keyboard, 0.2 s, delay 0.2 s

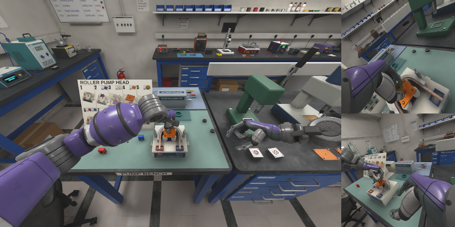R 237 361 252, -68 71 -19, -27 0 96, 26, tips 15 18 124, 15 75 125, 6 44 74, -10 40 66. L -6 415 364, -1 100 0, -38 0 -93, 18, tips 16 -30 124, 24 -64 126, 6 -62 125, -10 -40 64. Base. Head 0 41. Camera 546, 0 66 75, 100 0 0

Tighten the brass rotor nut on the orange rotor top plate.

L> a1 e22 x16 middle 0 2 -1 ring 0 0 -1
